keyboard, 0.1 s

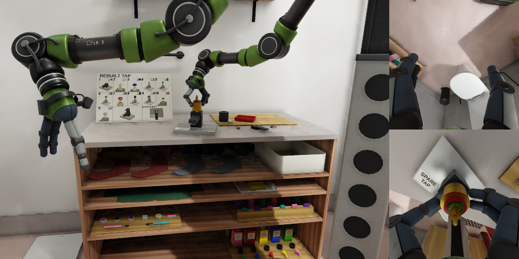R 12 220 1346, 1 100 1, 75 -1 66, 48, tips 0 -33 130, 12 32 131, -12 32 131. L -293 215 595, 0 100 0, 81 0 -58, 126, tips 0 75 145, 12 -74 147, -12 -74 147. Base. Camera 344, 0 24 97, 100 -1 0

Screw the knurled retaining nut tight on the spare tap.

R> q9 x2 thumb 0 3 0 index 0 -2 0 middle 0 -2 0
